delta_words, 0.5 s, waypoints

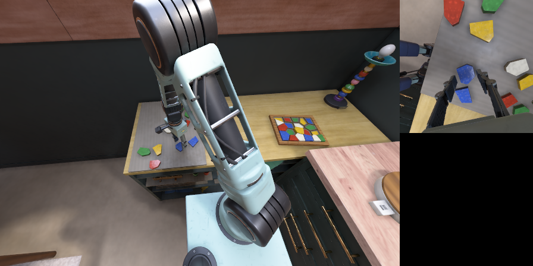R -109 658 408, 0 100 0, -70 0 72, 58. Base. Head -6 54. Camera 1540, 0 81 58, 100 0 0

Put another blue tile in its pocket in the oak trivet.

R right 1 down 5 away 1 tipaway 0 B500500500 E500499
